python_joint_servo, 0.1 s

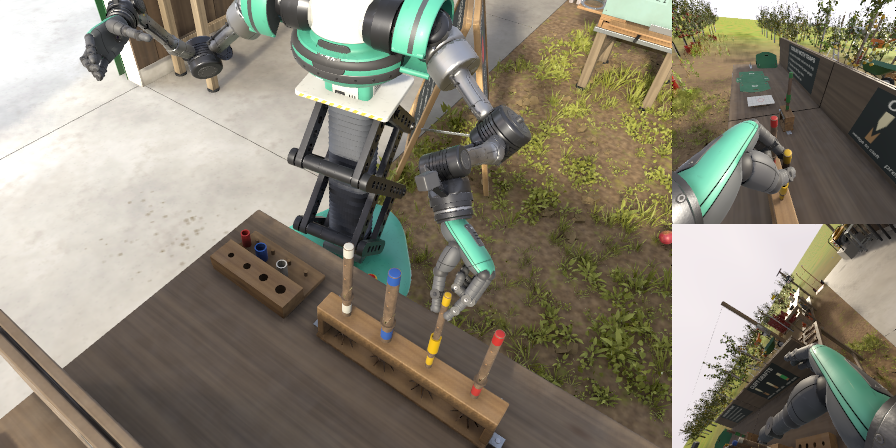R joints 14 42 27 124 -95 55 -103, 490 -270 424, 35 94 4, 93 -34 -10, 96, tips 15 -12 123, 21 106 124, 4 106 125, -13 107 122, -28 104 102. L joints 60 54 -27 83 24 -80 99, 658 498 276, 63 -11 -77, -17 -99 0, 1, tips 15 -34 125, 16 -55 126, 7 -44 66, -10 -42 58, -22 -40 53. Torso joints 255. Base. Camera 1144 567 953, -61 -32 -73, -47 88 0
right.servo_j([0.252, 0.736, 0.468, 2.171, -1.664, 0.960, -1.790])
right.gripper.move(0.096)
right.move_thumb(0.015, -0.012, 0.123)
right.move_index(0.021, 0.106, 0.124)
right.move_middle(0.004, 0.106, 0.125)
right.move_ring(-0.013, 0.107, 0.122)
right.move_little(-0.028, 0.104, 0.102)
left.servo_j([1.039, 0.936, -0.475, 1.446, 0.419, -1.389, 1.730])
left.gripper.move(0.001)
left.move_thumb(0.015, -0.034, 0.125)
left.move_index(0.016, -0.055, 0.126)
left.move_middle(0.007, -0.044, 0.066)
left.move_ring(-0.010, -0.042, 0.058)
left.move_little(-0.022, -0.040, 0.053)
torso.move(0.255)
base.move(0.000, 0.000, 0.000)

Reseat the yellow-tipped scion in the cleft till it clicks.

left.servo_j([1.039, 0.934, -0.477, 1.443, 0.417, -1.387, 1.730])
left.gripper.move(0.000)
left.move_thumb(0.016, -0.041, 0.123)
left.move_index(0.017, -0.048, 0.124)
left.move_ring(-0.010, -0.041, 0.059)
left.move_little(-0.021, -0.040, 0.054)
